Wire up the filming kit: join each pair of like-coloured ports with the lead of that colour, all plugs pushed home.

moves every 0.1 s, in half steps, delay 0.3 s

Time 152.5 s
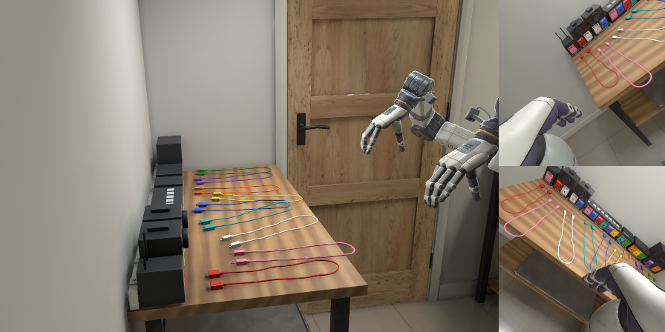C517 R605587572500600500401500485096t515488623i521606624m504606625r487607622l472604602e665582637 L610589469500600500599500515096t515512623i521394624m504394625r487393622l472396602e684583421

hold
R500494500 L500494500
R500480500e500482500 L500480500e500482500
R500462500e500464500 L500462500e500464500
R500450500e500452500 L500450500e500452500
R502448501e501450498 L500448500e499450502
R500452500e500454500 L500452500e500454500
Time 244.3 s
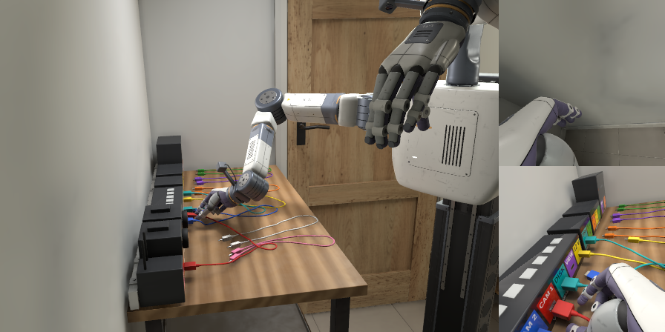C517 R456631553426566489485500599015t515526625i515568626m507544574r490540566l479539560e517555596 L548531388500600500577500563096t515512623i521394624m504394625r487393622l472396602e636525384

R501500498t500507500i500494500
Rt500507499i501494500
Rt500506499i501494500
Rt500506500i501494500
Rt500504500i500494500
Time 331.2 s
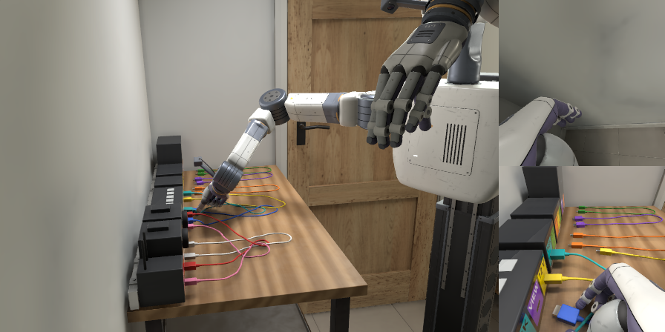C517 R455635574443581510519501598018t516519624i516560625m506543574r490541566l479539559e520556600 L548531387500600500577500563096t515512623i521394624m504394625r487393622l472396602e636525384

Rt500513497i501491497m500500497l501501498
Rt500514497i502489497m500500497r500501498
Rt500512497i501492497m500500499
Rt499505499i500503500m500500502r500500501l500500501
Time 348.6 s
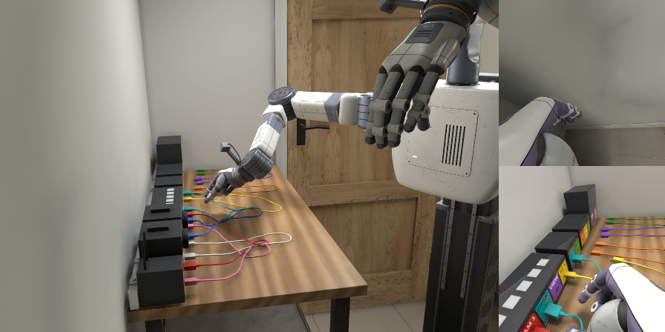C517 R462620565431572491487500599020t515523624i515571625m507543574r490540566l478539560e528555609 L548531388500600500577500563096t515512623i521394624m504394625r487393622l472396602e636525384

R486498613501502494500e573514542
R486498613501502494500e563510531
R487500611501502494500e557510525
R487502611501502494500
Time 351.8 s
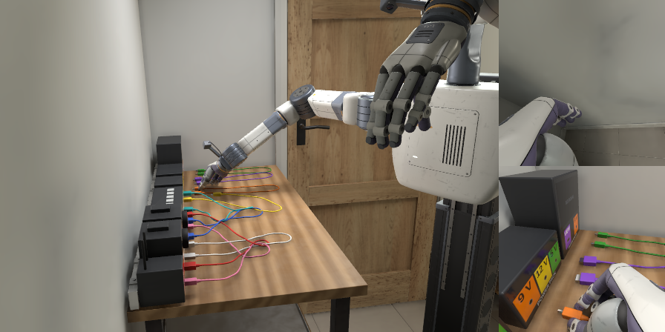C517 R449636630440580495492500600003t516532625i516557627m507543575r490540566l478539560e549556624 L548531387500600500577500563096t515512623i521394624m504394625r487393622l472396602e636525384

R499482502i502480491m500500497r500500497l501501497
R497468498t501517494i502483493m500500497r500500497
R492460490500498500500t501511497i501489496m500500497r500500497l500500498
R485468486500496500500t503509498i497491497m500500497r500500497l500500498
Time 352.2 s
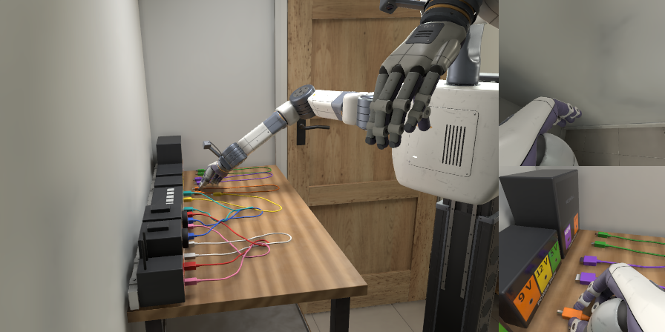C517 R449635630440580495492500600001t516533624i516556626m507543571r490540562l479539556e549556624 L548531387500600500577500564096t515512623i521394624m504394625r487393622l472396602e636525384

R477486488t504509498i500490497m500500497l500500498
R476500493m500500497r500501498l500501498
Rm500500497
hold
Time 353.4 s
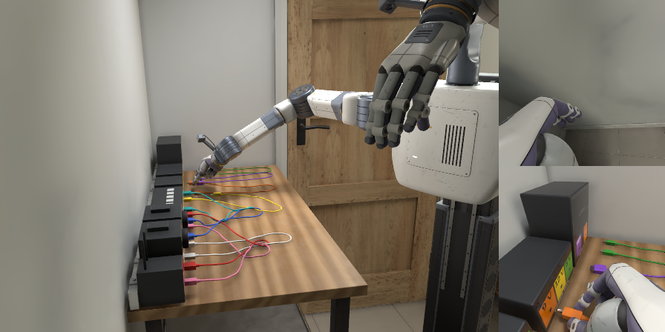C517 R444629628440580494490499599003t516533625i516556626m507545563r490542556l478541551e548555624 L547531388500600500577500563096t515512623i521394624m504394625r487393622l472396602e636525384

hold
R496500500
R496504502
R497502501
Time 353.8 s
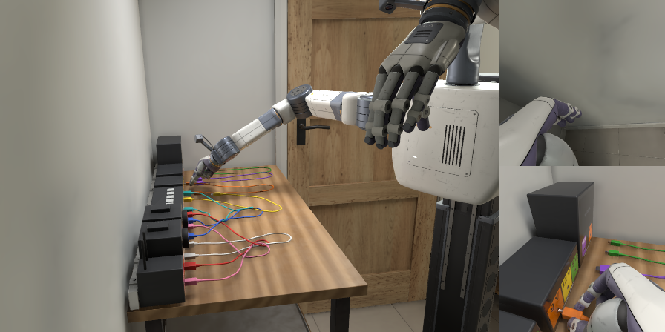C517 R442629627440580493489500599003t516533625i516556626m507545563r490543556l478541551e546555622 L547531388500600500577500563096t515512623i521394624m504394625r487393622l472396602e636525384

R497498498
R495498497
R493502496t502511497i502489496
Rt502513496i502487495
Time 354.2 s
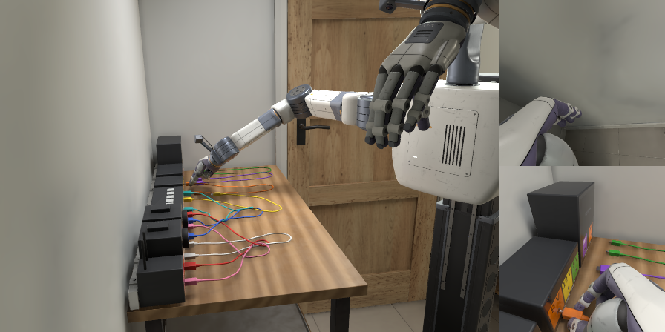C517 R441629627440580494489500599003t516533625i516556626m507545563r490543556l478541551e545555622 L548531388500600500577500563096t515512623i521394624m504394625r487393622l472396602e636525384

R494502499t503515495i503485494
Rt503517494i503483493
Rt503519493i503481492
Rt503519493i503480491
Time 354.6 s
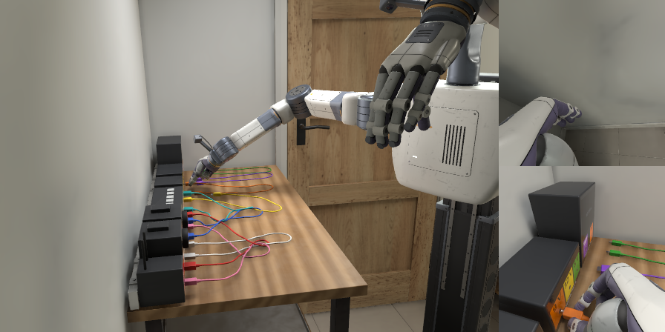C517 R441629627440580494489500599003t516533624i516556626m507545563r490543556l478541551e545555622 L548531388500600500577500563096t515512623i521394624m504394625r487393622l472396602e636525384

Rt503522492i504478490
R493502496t504524491i504475489
R489502491i499474487
R489502491
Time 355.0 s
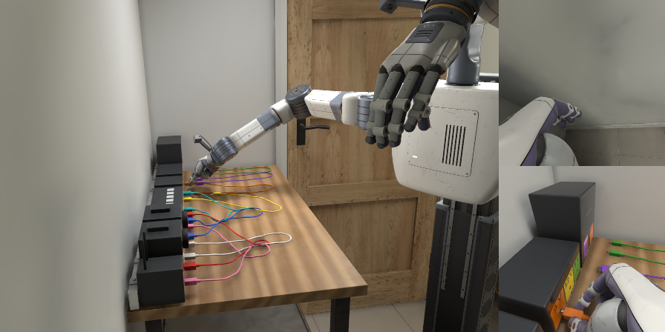C517 R441629627440580494489499599001t516534624i520556626m507545562r490543556l478541551e544555622 L548531388500600500577500563096t515512623i521394624m504394625r487393622l472396602e636525384

R488502493t506523491i504474488
R488502493
R486504492
R485504493
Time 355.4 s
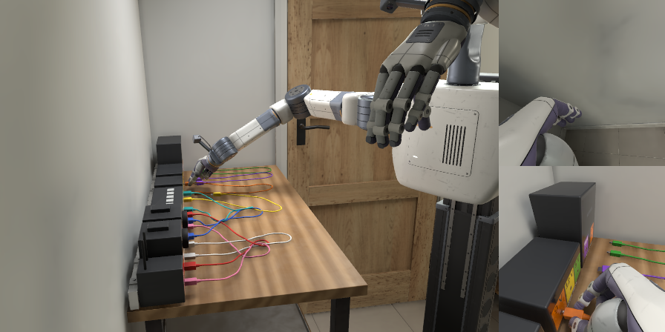C517 R440629627440580494489499599001t515535624i517556626m507545562r490543556l478541551e544555621 L548531388500600500577500563096t515512623i521394624m504394625r487393622l472396602e636525384

R484504492
R482502491
hold
R482504491
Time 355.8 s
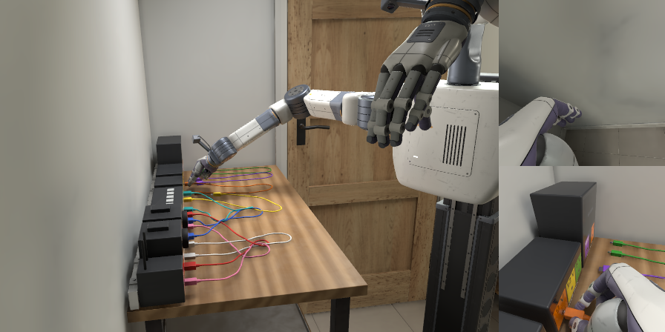C517 R440629627440580494489499599001t514535624i516556626m507545562r490543556l478541551e543555621 L548531388500600500577500563096t515512623i521394624m504394625r487393622l472396602e636525384

hold
R494502494t507524490i505475488
R496502495
R495502497
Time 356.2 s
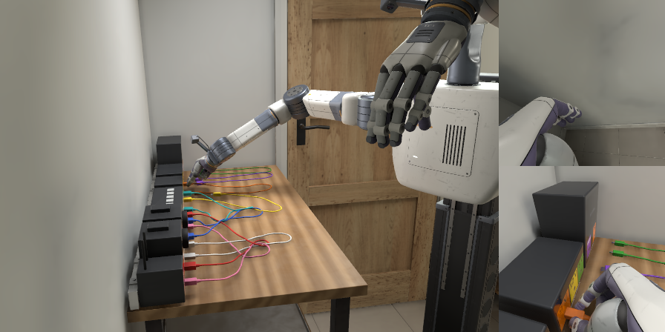C517 R439629627440580494489499599001t514535624i516556626m507545562r490543556l478541551e542555620 L548531388500600500577500563096t515512623i521394624m504394625r487393622l472396602e636525384

hold
hold
hold
R498502496t505517494i503482493
R499502497t502505499i501495499
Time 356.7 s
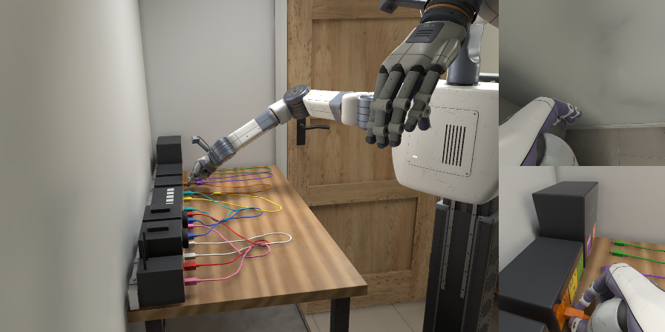C517 R439629627440580494489499599001t515535624i516556626m507545562r490543556l478541551e542555620 L548531388500600500577500564096t515512623i521394624m504394625r487393622l472396602e636525384

Rt500499500i500501500
R501500498t500496500i500503500
R503502499t500495500i499506499m500500501
R509500501t500482500i499518498m500500502r500500503l501498503
R517490503t499487500i499519498m500498507r500499504l500498505
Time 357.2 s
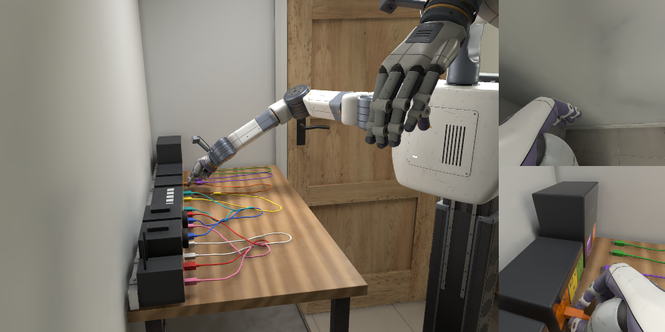C517 R439629627440579494489500599003t515534624i516558627m507545562r490543556l478541551e543555621 L548531388500600500577500563096t515512623i521394624m504394625r487393622l472396602e636525384

R525478506t500491500i500511500m500498508r500498507l500499504
R532462512i500502500m500499508r500499504l500500502
R535452523498498499500i500498501m500500505r500500503l500500502e558502528
R531460554499496497500i500498500r500500502e561500527
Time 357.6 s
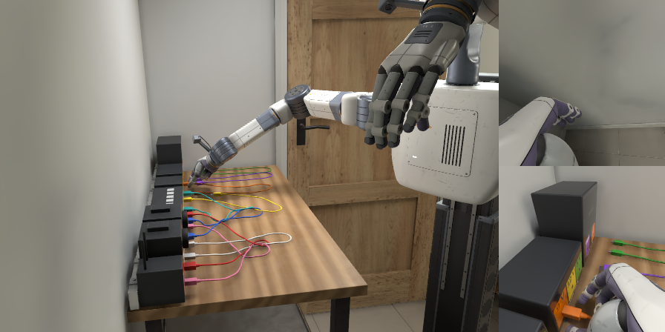C517 R441629626440580493489500599024t515520624i515574625m507545565r490543558l479540554e545555622 L547531388500600500577500563096t515512623i521394624m504394625r487393622l472396602e636525384

R524476584500494496500e549498520
R517498604502492497500m500500501r500500502l501500502e534494513
R511514602502492497500r500499501e517498506
R508530587502494497500r500499501
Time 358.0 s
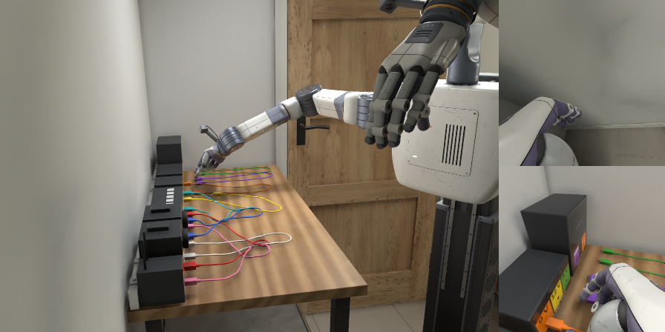C517 R447621632440580492488500599026t515518624i515576625m507543573r490542563l478540557e555555627 L548531388500600500577500563096t515512623i521394624m504394625r487393622l472396602e636525384

R506536564499496497500r500499501l500500501
R504536544
R503528530
hold
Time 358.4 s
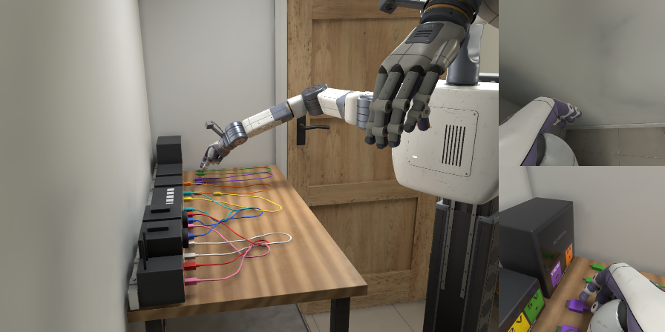C517 R450623652443582490483500598026t515518624i515575625m507543574r490541565l479539558e559554628 L548531388500600500577500563096t515512623i521394624m504394625r487393622l472396602e636525384

R501504503
R500500500
hold
hold
